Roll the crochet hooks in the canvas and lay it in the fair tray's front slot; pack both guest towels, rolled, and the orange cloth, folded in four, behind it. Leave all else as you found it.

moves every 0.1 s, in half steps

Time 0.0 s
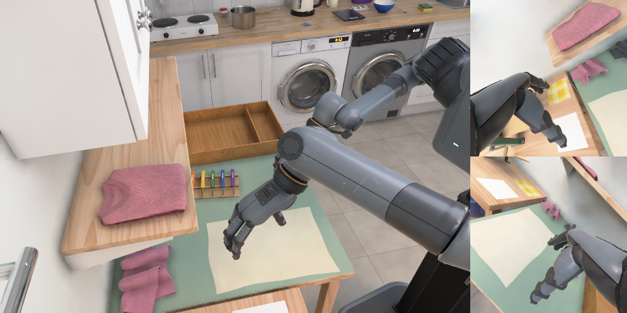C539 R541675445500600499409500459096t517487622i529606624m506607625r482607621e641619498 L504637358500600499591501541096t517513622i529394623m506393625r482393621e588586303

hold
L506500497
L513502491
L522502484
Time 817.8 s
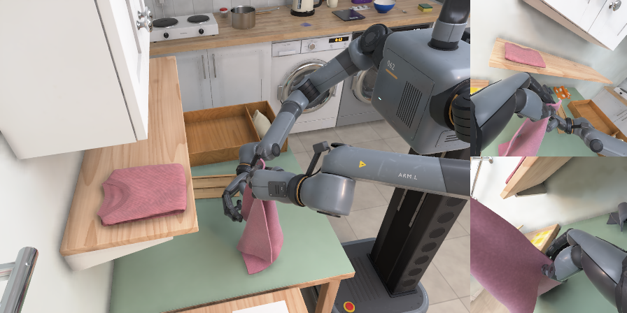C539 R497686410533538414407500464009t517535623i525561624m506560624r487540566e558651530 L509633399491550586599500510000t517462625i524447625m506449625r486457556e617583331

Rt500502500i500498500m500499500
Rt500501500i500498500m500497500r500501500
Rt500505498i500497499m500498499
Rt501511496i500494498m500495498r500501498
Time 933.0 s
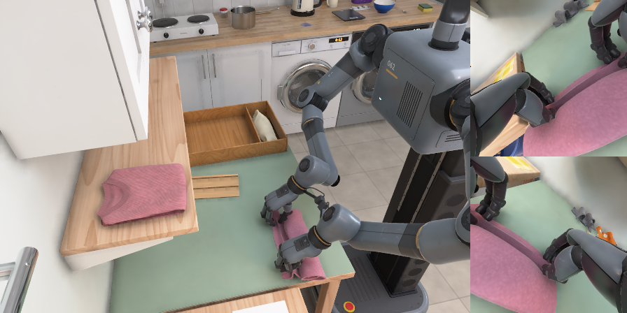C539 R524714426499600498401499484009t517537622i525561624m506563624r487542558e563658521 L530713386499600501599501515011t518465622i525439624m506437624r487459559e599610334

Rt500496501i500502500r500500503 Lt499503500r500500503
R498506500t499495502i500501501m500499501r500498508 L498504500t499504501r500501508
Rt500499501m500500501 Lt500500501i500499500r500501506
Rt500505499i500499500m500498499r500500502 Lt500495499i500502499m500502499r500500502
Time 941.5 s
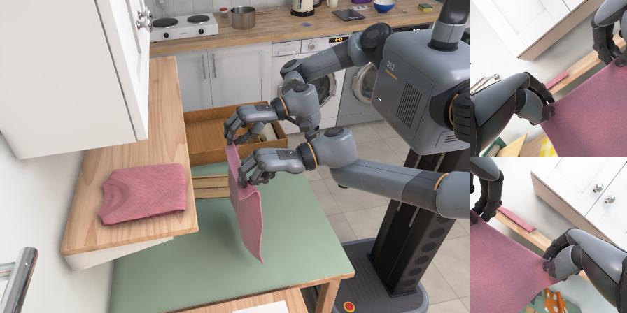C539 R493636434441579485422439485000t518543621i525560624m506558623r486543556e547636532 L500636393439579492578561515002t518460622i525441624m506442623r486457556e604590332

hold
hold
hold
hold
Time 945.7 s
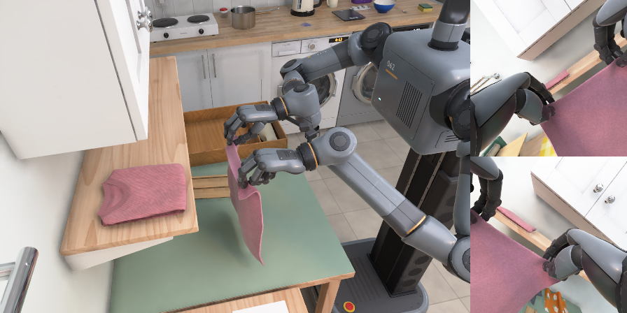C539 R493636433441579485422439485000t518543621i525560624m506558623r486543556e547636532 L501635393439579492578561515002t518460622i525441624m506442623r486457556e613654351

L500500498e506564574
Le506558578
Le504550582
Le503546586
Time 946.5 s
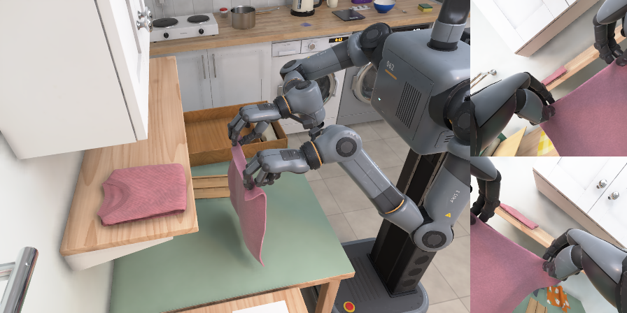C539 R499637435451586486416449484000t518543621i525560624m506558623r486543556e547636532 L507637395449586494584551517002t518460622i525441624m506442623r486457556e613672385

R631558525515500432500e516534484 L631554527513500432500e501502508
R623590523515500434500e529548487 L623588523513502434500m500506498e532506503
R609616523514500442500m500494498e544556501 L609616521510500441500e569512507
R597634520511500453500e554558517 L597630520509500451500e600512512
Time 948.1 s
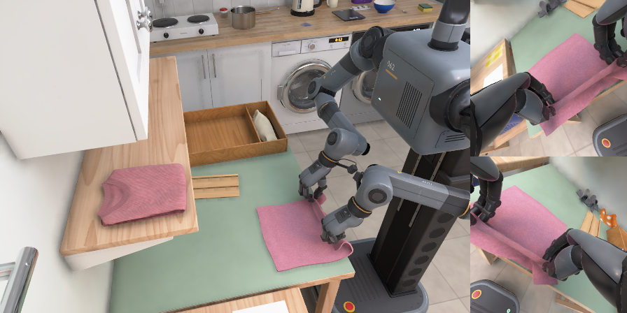C539 R557707446517598500403517482000t517541622i525559624m506557623r486543556e576659541 L565707406516598507597483519002t517462623i524443624m506444623r486457556e669665390

hold
hold
R498496500 L498496500
R496490500 L498490500
R494484503 L496484500
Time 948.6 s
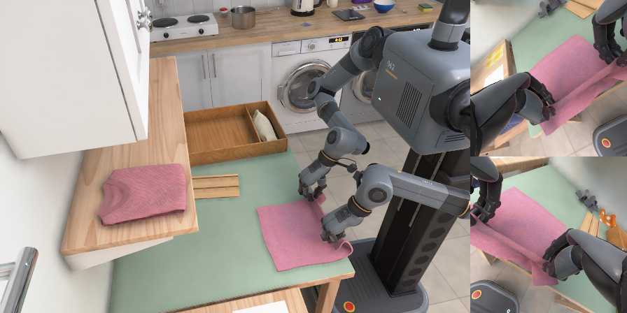C539 R557705446517598500403517482000t517541622i525559624m506557623r486543556e575659541 L565706406516598507597483519002t517462623i524443624m506444623r486457556e668665390

R494480503500500502500 L492478503
R492476503 L490472503
R488468501 L486466501498502502500
R482460502500500502500 L482460500
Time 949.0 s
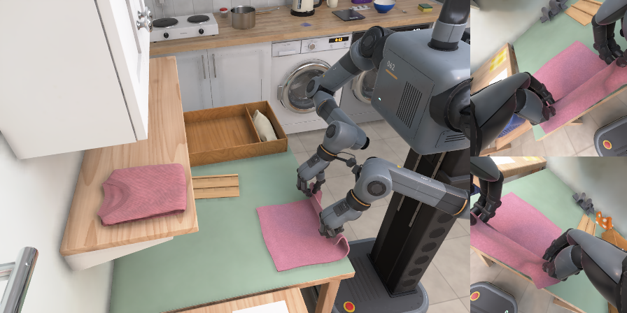C539 R555699446516599500403516482000t517541622i525559624m506557623r486543556e574659541 L562699406515599506597484518002t517462623i524443624m506444623r486457556e665667390

R478456500498500502500e480488498 L478454500498500502500
R476454499498500502500e477486496 L476452499500500504500
R474450497500500502500 L474450497500500504500
R469446495500500504500 L471448495498500504500
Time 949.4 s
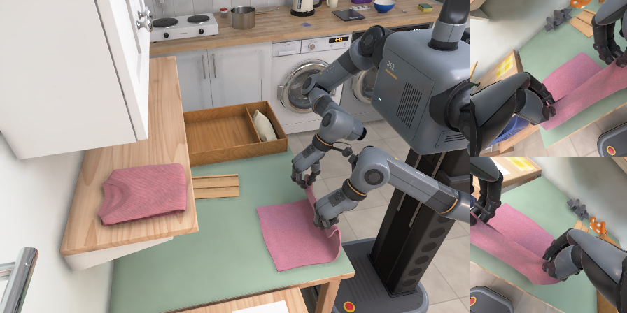C539 R549689446514599499403514481000t517541622i525559624m506557623r486543556e570656540 L557688406512599506597487519002t517462623i524443624m506444623r486457556e657670390

R465444494499500506500 L465444494498500504500
R461440492499500506500 L459440492499500506500
R455436493499500506500 L455436491499500506500
R451436491499500506500e464478482 L451436491499500506500
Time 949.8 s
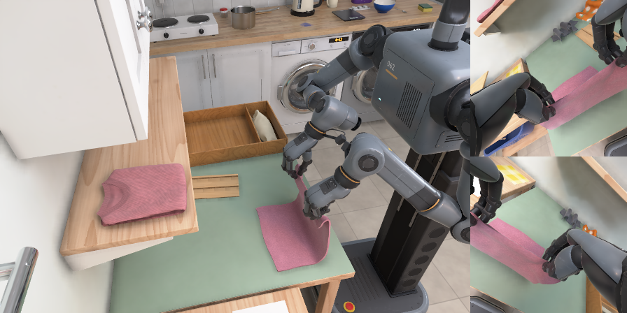C539 R540675444509600498402509481000t517541622i525559624m506557623r486543556e564654537 L547675404508600505598491519002t517461623i524443624m506444623r486457556e642674390

R447434489499500506500m500494498 L447436489499500506500
R445436490499500506500 L444436488499500506500e404500484
R443438490499500506500 L442438488499500506500e406488466
R443440490499500506500i499491497 L442442488499500506500e413484471
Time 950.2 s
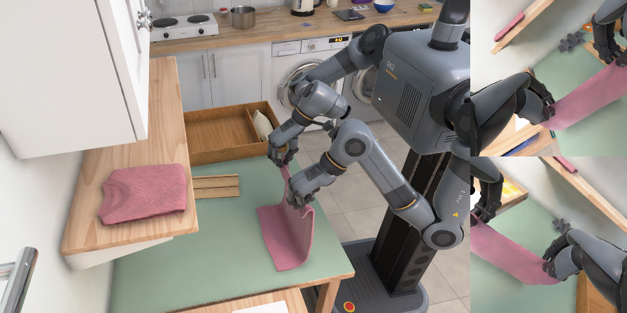C539 R527661441505600497402504481000t517541622i525559624m506556623r486543556e556648532 L535661401504600504598496519002t517461623i524443624m506444623r486457556e622674386

R445446490499500506500 L444446488499500506500e422482486
R445454490499500508500t501514494 L447454489499500506500
R447460491499500508500 L447460491499500508500
R449464491499500508500 L449464489499500508500
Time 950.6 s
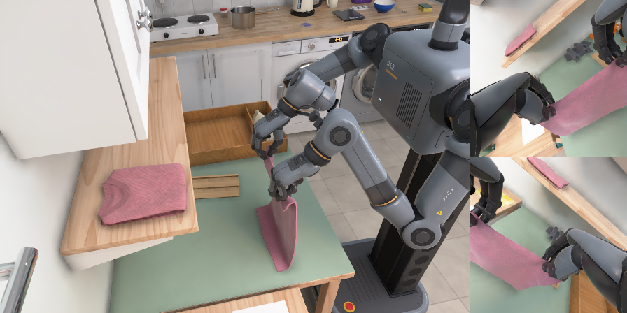C539 R515651439500600496402499481000t517541622i525559624m506556623r486543556e550643528 L522651399499600503598501519002t517461623i524443624m506444623r486457556e606670384

R449466491499500510500 L451466489497500510500
R449468491497500510500 L451468489497500510500t502483494
R451470491497500510500 L451470489497500510500
R449470491497500510500 L449472491499500512500i499509497
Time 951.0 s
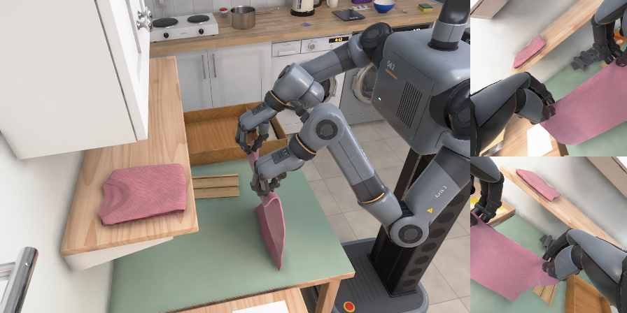C539 R504644437493600495402492481000t517541622i525559624m506556623r486543556e547638525 L511644397492600501598508519001t517461623i524442624m506443624r486457556e597666383

R449472491497500512500m500494497 L451474489499500512500i499510497m500507497
R449476491497500512500 L451476489497500510500
R451478491499500510500e487480495 L449476489497500510500
R449478491499500510500e487478493 L449478489497500512500t502483493
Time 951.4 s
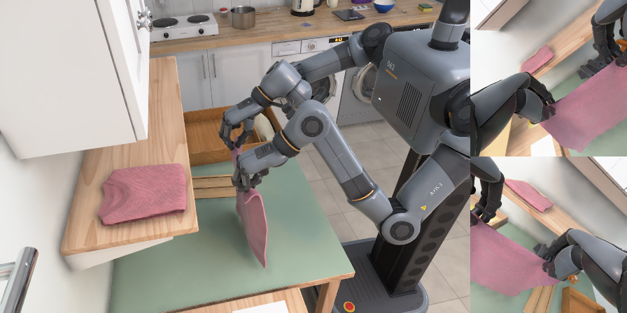C539 R492638435485599494403484481000t517542622i525559624m506556623r486543556e544634523 L499638395484599500597516518001t517461623i524442625m506443624r486457556e590662382

R449482491497500510500e489482493 L451482489497500512500
R455488493497500510500 L455488491497500510500
R461490494499500510500 L461490490499500508500
R467494493499500508500 L467492491499500506500
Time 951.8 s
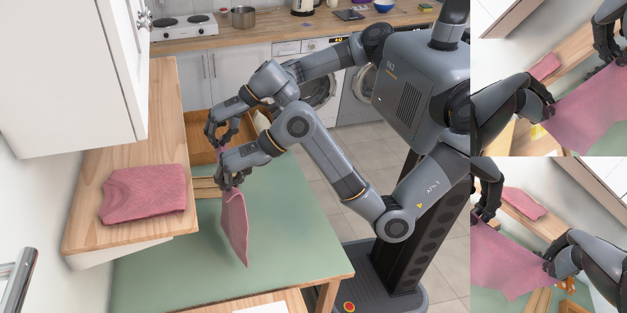C539 R482635433478597493404477481000t518542622i525559624m506557623r486543556e542631521 L489635393478597499596522518001t517461623i524442625m506443624r486457556e585658381

R473496495499500506500 L473496493499500506500
R480498498498500504500 L481500496499500506500
R486500499 L488500497
L494500499
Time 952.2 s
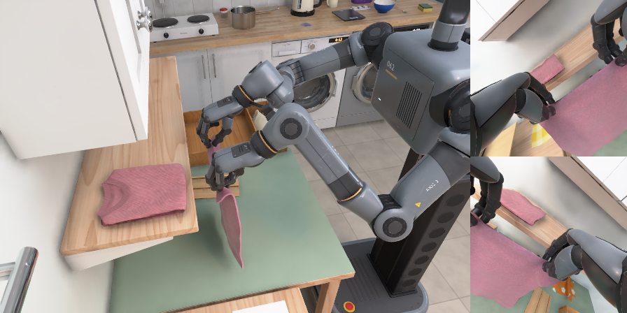C539 R478635432476597492405475481000t518542622i525559624m506557623r486543556e541630520 L485635392475597499595525518001t517461623i524442625m506443624r486457556e584657381

R498502500500500502500
hold
hold
hold
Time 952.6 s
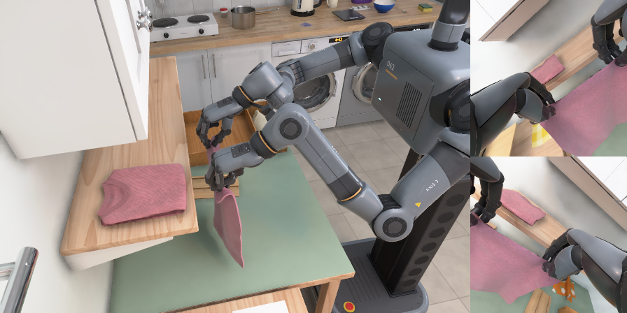C539 R478635432475597492405474481000t518542622i525559624m506557623r486543556e541630520 L485635392475597499595525518001t517461623i524442625m506443624r486457556e583657381

hold
hold
hold
hold
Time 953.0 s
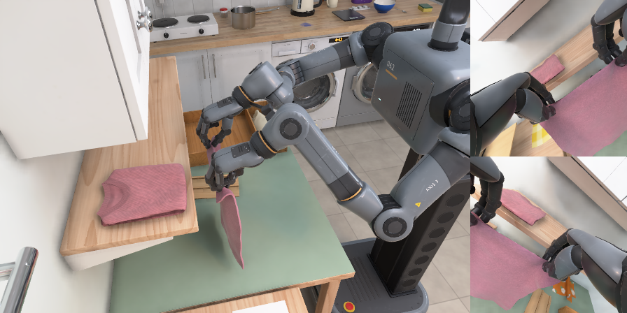C539 R478635432475597492405474481000t518542622i525559624m506557623r486543556e541630520 L485635392475597499595525518001t517461623i524442625m506443624r486457556e583657381

hold
hold
hold
hold
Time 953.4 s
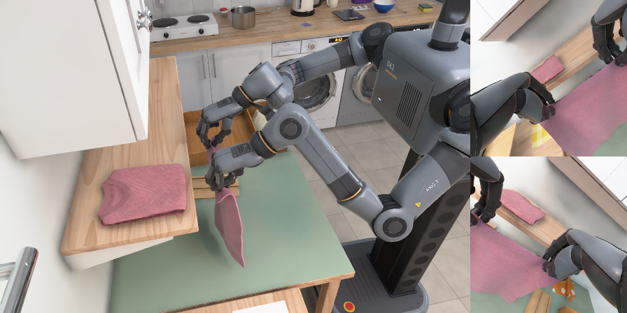C539 R478635432475597492405474481000t518542622i525559624m506557623r486543556e541630520 L485635392475597499595525518001t517461623i524442625m506443624r486457556e583657381

hold
hold
hold
hold
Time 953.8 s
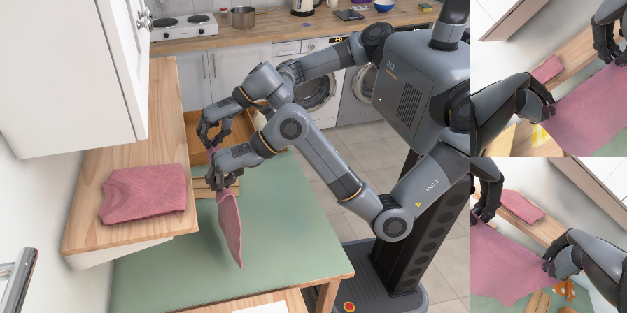C539 R478635432475597492405474481000t518542622i525559624m506557623r486543556e541630520 L485635392475597499595525518001t517461623i524442625m506443624r486457556e583657381

hold
hold
hold
hold
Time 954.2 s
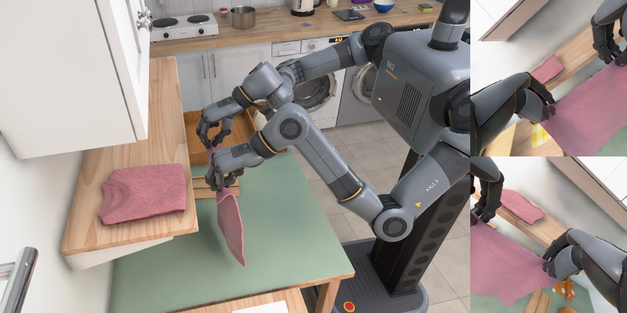C539 R478635432475597492405474481000t518542622i525559624m506557623r486543556e541630520 L485635392475597499595525518001t517461623i524442625m506443624r486457556e583657381

hold
hold
hold
hold
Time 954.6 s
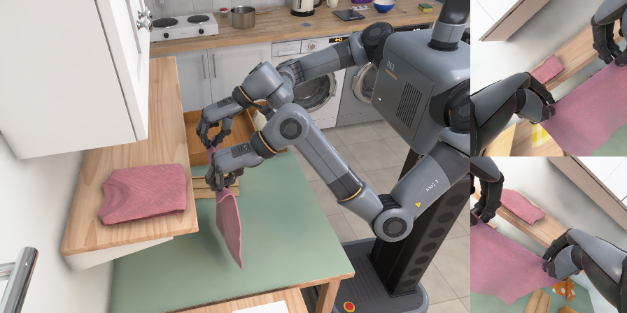C539 R478635432475597492405474481000t518542622i525559624m506557623r486543556e541630520 L485635392475597499595525518001t517461623i524442625m506443624r486457556e583657381

hold
hold
hold
hold
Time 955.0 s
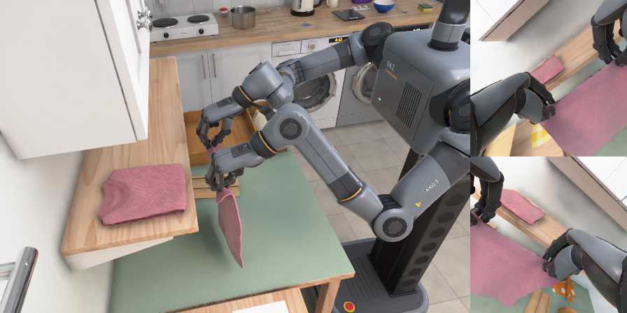C539 R478635432475597492405474481000t518542622i525559624m506557623r486543556e541630520 L485635392475597499595525518001t517461623i524442625m506443624r486457556e583657381

hold
hold
hold
hold
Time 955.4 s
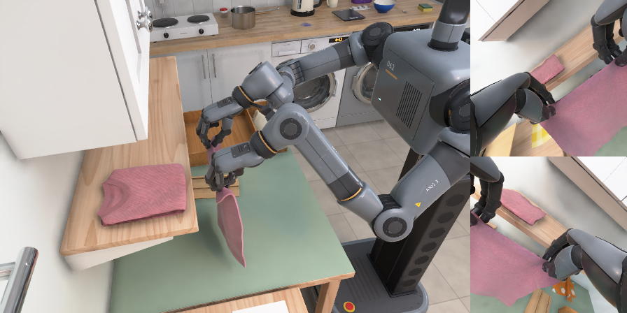C539 R478635432475597492405474481000t518542622i525559624m506557623r486543556e541630520 L485635392475597499595525518001t517461623i524442625m506443624r486457556e583657381

hold
hold
hold
hold
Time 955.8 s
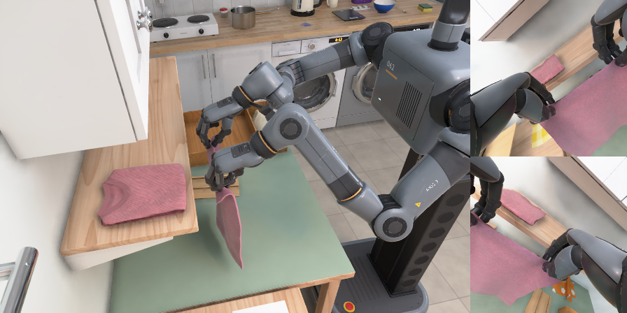C539 R478635432475597492405474481000t518542622i525559624m506557623r486543556e541630520 L485635392475597499595525518001t517461623i524442625m506443624r486457556e583657381

hold
hold
R527504505500502498500 L524506503500500498500
R551510509501502494500 L549512509502500496500
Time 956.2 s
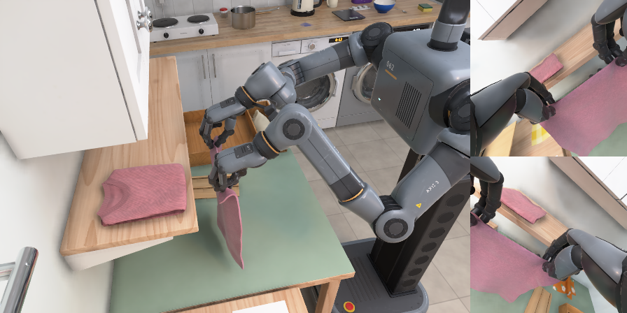C539 R480636432476597492405475482000t518542622i525559624m506557623r486543556e541631521 L487636392475597499595525518001t517461623i524442625m506443624r486457556e585658381

R557512510501500494500 L560512512502498496500
R555514510501500494500e510512517 L556514512501498494500
R549520509501500492500 L549520511501500492500
R543526508501500492500 L543526508501500492500
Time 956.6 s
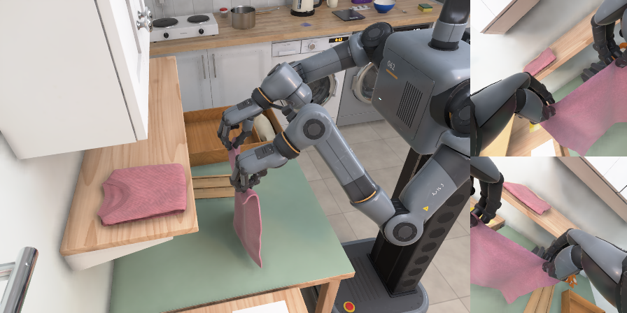C539 R493640435482598493404481482000t517542622i525559624m506557623r486543556e544634524 L501640395480598500596520519001t517461623i524442625m506443624r486457556e592663382

R541530508501500494500 L541530506501500492500
R541532508501500494500 L541532508501500494500
R541534508501500492500 L541534508501500494500
R539538508501500492500 L539538508501500492500
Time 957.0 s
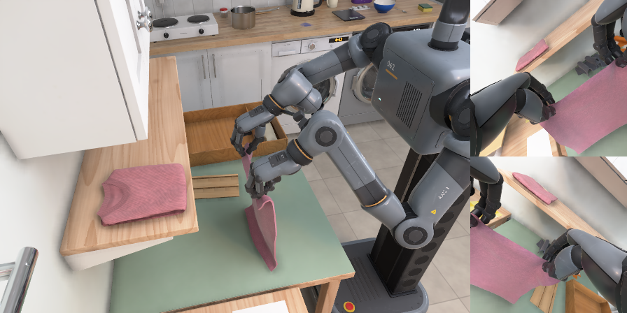C539 R502647436487599493403486482000t517542622i525559624m506557623r486543556e547639526 L510647397484599501597515519001t517461623i524442625m506444624r486457556e600667383

R537540508501500494500 L537540508501500492500
R535542506503500494500 L535544506501500492500
R535546506503500492500e515516512 L535544506501500494500
R535546506501500492500e516516514 L535544506501500494500
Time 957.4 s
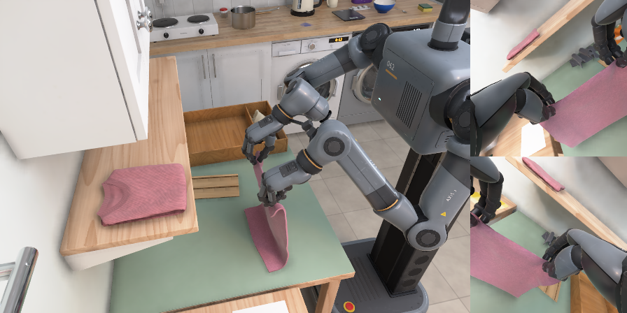C539 R510657438492600495402491482000t517542622i525559624m506556623r486543556e551643529 L518657398490599502598510519001t517461623i524443625m506444624r486457556e610671384

R535546506501500494500e518518514 L535546506501500492500
R533544507501500494500 L533544507501500492500
R533544507501500492500 L533544507501502494500
R533544507501500492500 L535544506501500494500
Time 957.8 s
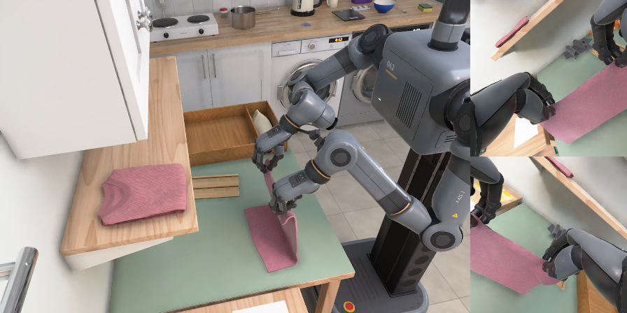C539 R518667439497600496402496482000t517541622i525559624m506556623r486543556e555647532 L525667400495600502598505519001t517461623i524443625m506444623r486457556e620673384

R535542506501500494500 L535542504501500492500
R535540506501500494500 L533540507501500492500
R533540507 L535538506
R535540508502500496500 L535538506502500498500
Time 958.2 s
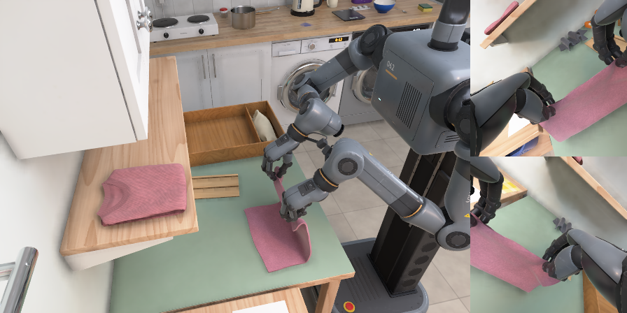C539 R525676441501600496402500482000t517541622i525559624m506556623r486543556e560651534 L533676401499600503598500519001t517461623i524443624m506444623r486457556e631674385

R537538508 L537540508
R537540506e520508516 L537540508500500498500e558492494
R537540506 L537540506e556490494
R537540506500500498500 L537540506500500498500
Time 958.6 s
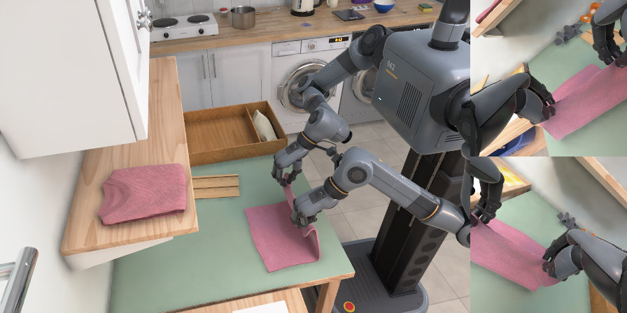C539 R534685442502600497402501482000t517541622i525559624m506556623r486543556e565654537 L541685403500600503598499519001t517461623i524443624m506444623r486457556e643673385

R535540508 L535538506
R533538509 L533536507500500498500
R533534507500500498500 L533534507
R531532505 L531534505502500498500
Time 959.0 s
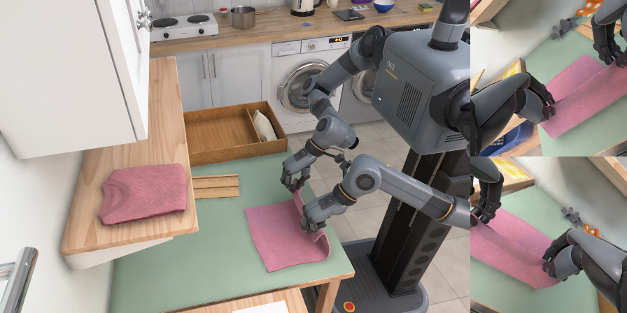C539 R541693444503600496402502482000t517541622i525559624m506556623r486543556e570657540 L548693404501600503598498519001t517461623i524443624m506444623r486457556e654670385

R529530505502498498500 L529530505
R525526505 L527526505500500498500
R523522506 L523522504
R523520504e509502507 L521520504
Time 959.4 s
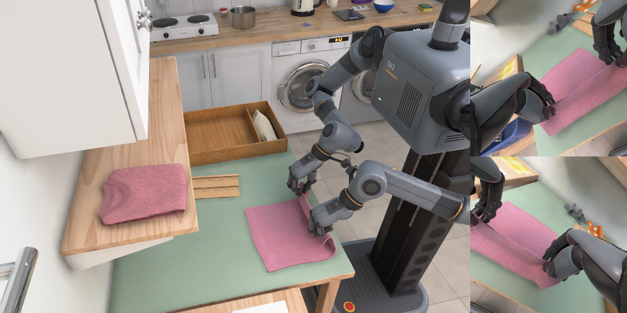C539 R547699445504600497402503481000t517541622i525559624m506556623r486543556e573658541 L554699405502600504598497519001t517461623i524443624m506444623r486457556e662668386

R521520504e507502505 L521520504
R521520504e509504505 L523518504
R521518504e511504505 L521518504
R519516504 L518516502
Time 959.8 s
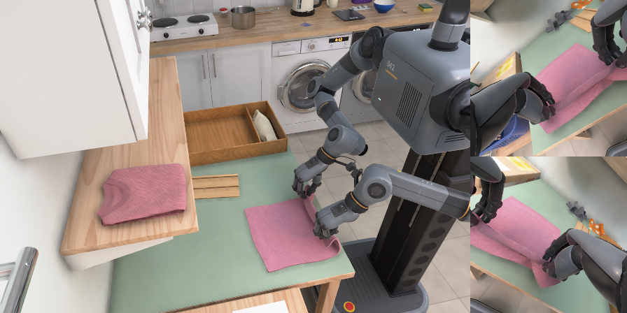C539 R551703446504600497402503481000t517541622i525559624m506556623r486543556e575659542 L558703406502600504598497519001t517461623i524443624m506444623r486457556e667665386

R517516504 L518516502
R517514504 L516514502
R514512503 L514512503
R512510503 L512510503
